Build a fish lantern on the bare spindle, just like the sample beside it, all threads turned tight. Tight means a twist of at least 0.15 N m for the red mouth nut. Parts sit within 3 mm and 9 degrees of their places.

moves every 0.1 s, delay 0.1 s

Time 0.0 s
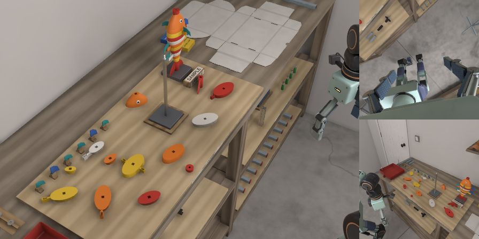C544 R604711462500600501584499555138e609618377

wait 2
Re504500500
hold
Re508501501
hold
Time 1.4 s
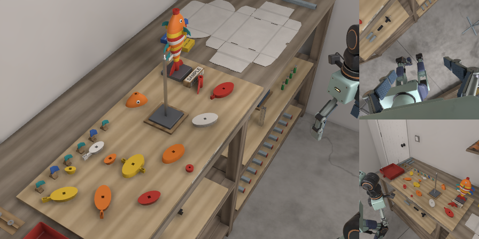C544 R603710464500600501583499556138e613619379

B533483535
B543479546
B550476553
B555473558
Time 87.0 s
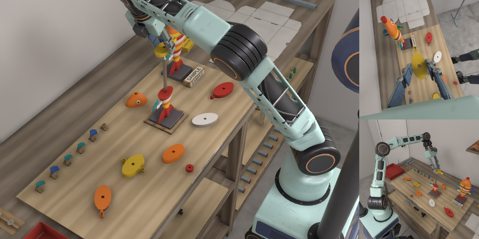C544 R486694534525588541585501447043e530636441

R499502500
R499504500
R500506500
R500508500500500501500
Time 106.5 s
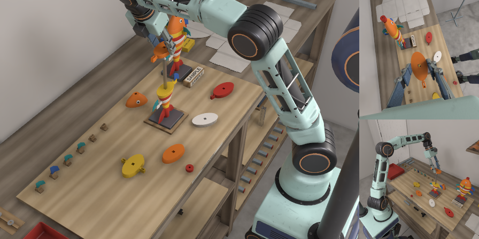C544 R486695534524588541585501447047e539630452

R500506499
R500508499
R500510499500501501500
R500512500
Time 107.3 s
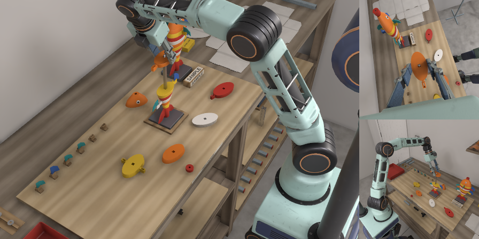C544 R486706534524588540584502446047e537631451

R500536499
R500539499
R500539500
R500534500
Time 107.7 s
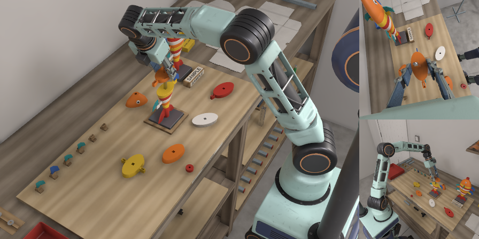C544 R486723534524588541584502446047e533634452

R500526499
R500518499
R500511499
R500506500500500500517
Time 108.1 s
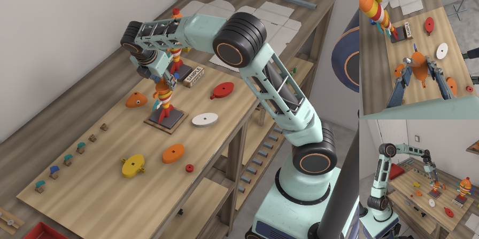C544 R486732534524588541584502446047e531636452

hold
hold
hold
hold
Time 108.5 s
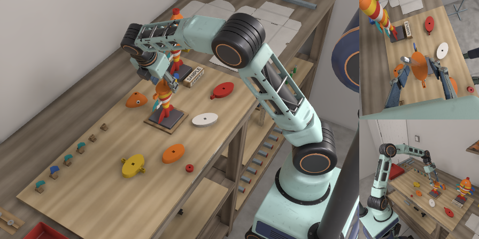C544 R486732534524588541584502446065e530636452

hold
R498498497
R496495493
R491490487
R487487482499500501500
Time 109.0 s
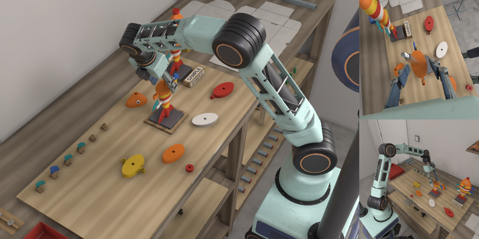C544 R484730531524588541584502446065e531635451

R480486478497500502500
R473487475495500503460
R466492475492500504500
R460498474489500506500
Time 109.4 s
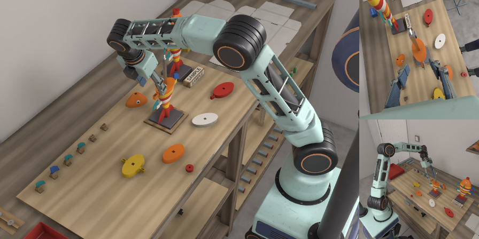C544 R475725522520591536584502446062e531635449

R457506476487500508500
R456512476486500509500
R457518477486499508500
R457523477486499509500
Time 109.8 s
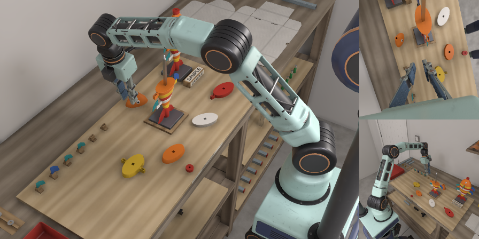C544 R454729510508598516584501446025e522643456

R457526477486500509500
R459525478487500509500
R459525478487500509500
R458525477486500509500
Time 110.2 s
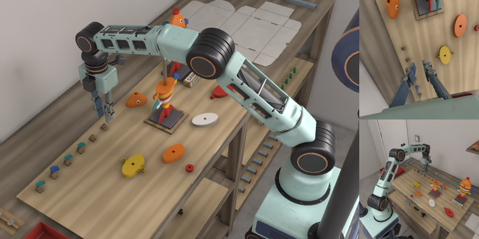C544 R436740501496600496584501446025e515654463

R458525478486500509500
R459526478487500509500
R463523481488500509500
R468520483489500508500
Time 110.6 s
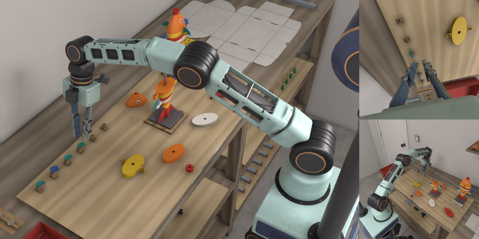C544 R418750491484596477584501446025e508668470

R476515488492500506500
R485510492495500504500
R493504496
hold
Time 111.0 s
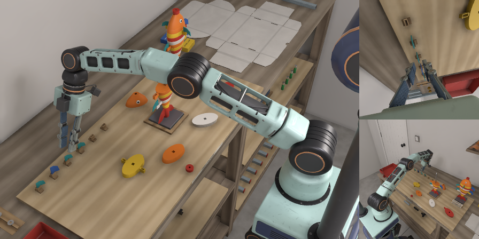C544 R411755488479593469585502447025e505676473

hold
hold
R500503500
R500507500
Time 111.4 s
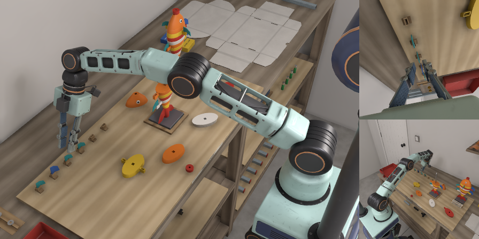C544 R411755488478593469584502446025e505676473

R500512500499500499500
R500515500499499499500
R500515501
R500513500
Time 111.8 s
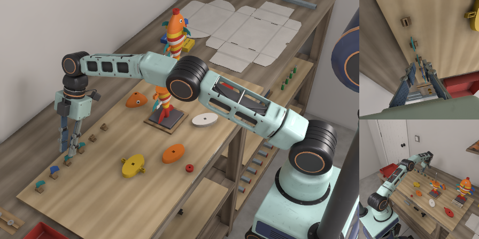C544 R411760488479593468585501447025e504679473

R500509500
R500505500
R500502500
hold
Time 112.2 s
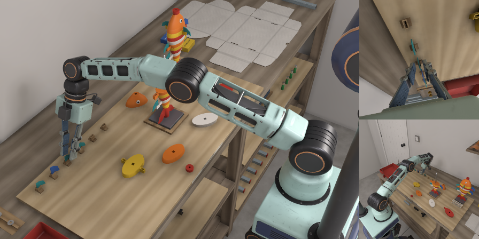C544 R411763488479593468585501447025e504681474

R500500500500500500475
hold
hold
hold
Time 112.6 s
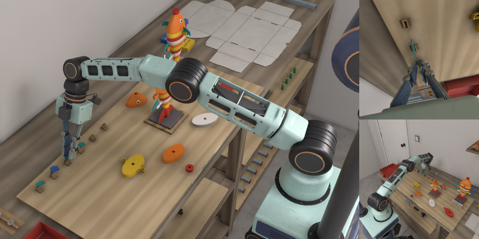C544 R411763488479593468585501447002e504681474

hold
hold
hold
R500498500
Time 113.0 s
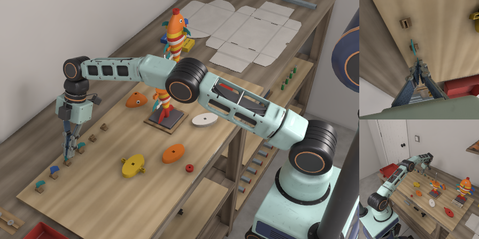C544 R411763488479593468585501447002e504681474

R500495500
R500489500
R500484500
R500479500
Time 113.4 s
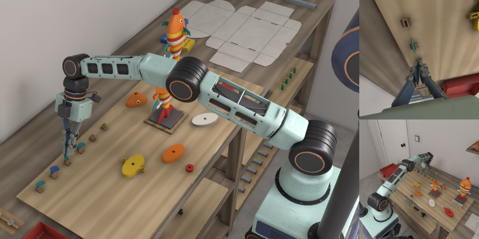C544 R411760488479593468585501447002e504680474

R500478500
R500482500
R500487500
R500494500
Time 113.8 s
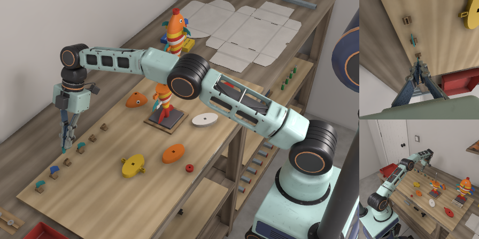C544 R411752488479593468585501447002e505677473

hold
hold
R500500500
hold
R501499499500499500500
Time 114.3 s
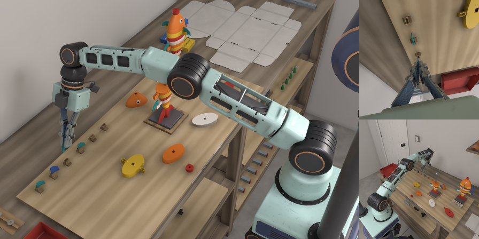C544 R411751488479593468585501447002e505677473

R503498497500497500500
R506495494500493500500
R510492490500489500500
R514490487500485499500
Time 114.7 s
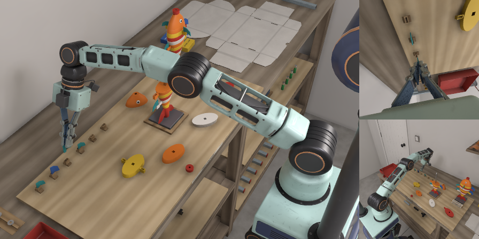C544 R413749485482593466590501456002e506675473

R517488485500483499500
R517487484500482500500
R518487483500481500500
R518487483500481499500
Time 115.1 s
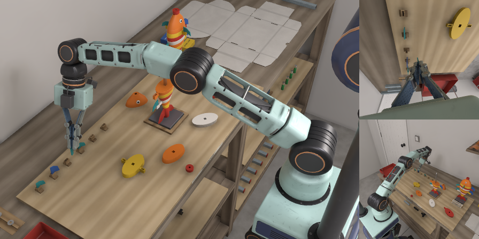C544 R421743478492593464598501481002e507670470

R518487483500481499500
R518486484500481499500
R518487484500481500500
R517487484500481500500
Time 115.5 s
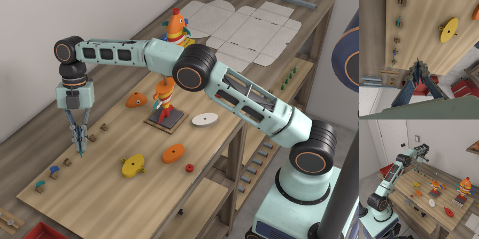C544 R428738471503593463600501510002e509665467

R517487484500482500500
R518487484500481499500
R518487484500481499500
R518487484500482500500
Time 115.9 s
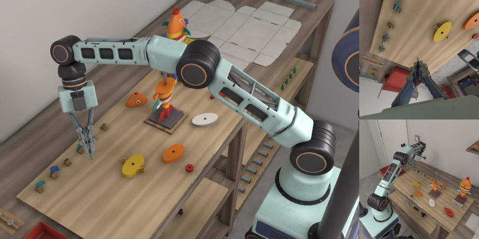C544 R436732464513593466593500537002e510660463

R518486484501481500500
R518486484501481500500
R517487484500481499500
R517488488500482499500
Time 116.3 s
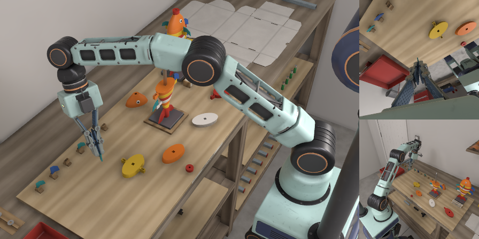C544 R443726457522593472579500561002e513654458

R516490492500482500500
R515492501500481500500
R513496511500481500500
R511499518500482500500
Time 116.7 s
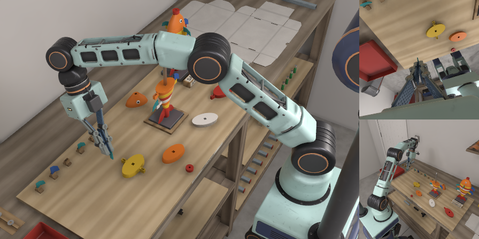C544 R450723457529594479558500581002e516650457

R511500522500482500500
R511500525500481500500
R510500526500481500500
R510501526500481500500
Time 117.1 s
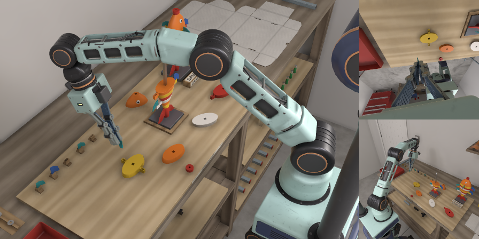C544 R454723466533594487537500593002e517649458

R510501526501481500500
R510500525501482500500
R510500525500482500500
R511500526500481500500
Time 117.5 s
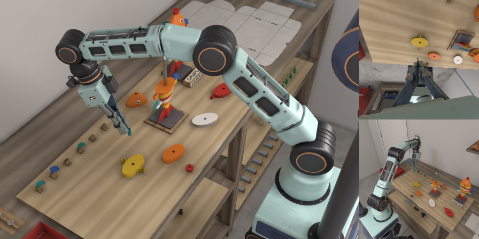C544 R458723477535594497510500599002e519648460

R511501526500481501500
R510500525501481501500
R510500525501481500500
R510500525500482500500
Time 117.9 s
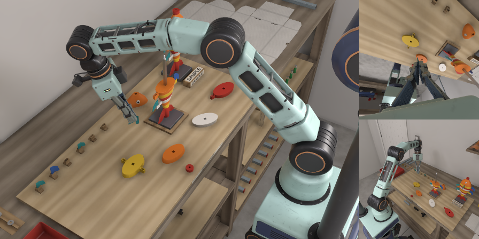C544 R464723489534594508478499597002e524643463

R510501525500482500500
R510500525500481500500
R510500524500481500500
R510500525500482501500
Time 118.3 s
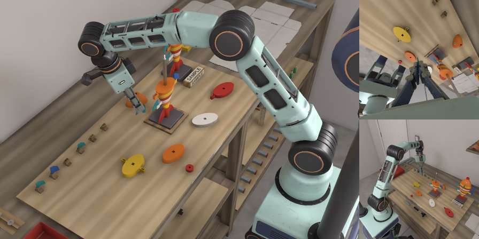C544 R468723500530594517452500587002e530639465

R511500526500482501500
R511500526500481500500
R510501525500481500500
R509501524500482500500
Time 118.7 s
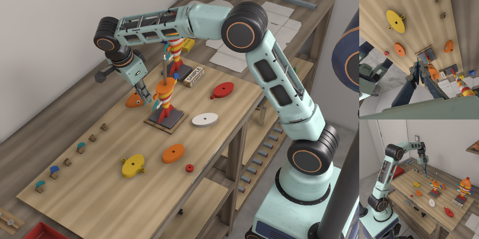C544 R473723510525594524432500573002e535636466

R508500521500484500500
R506500517500487500500
R505500512500491500500
R503500506500496500500
